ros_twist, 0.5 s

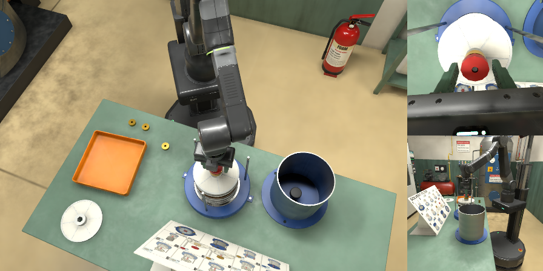R 541 -56 206, -1 0 -100, 42 91 0, 57. Base. Camera 917 -111 1170, -45 4 -89, 20 98 -6

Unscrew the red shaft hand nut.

twist: {linear: {x: -0.001, y: 0.000, z: 0.001}, angular: {x: -0.02, y: 0.00, z: -2.22}}
gripper: {position: 0.057}
cmd_vel: {linear: {x: 0.000, y: 0.000}, angular: {z: 0.000}}
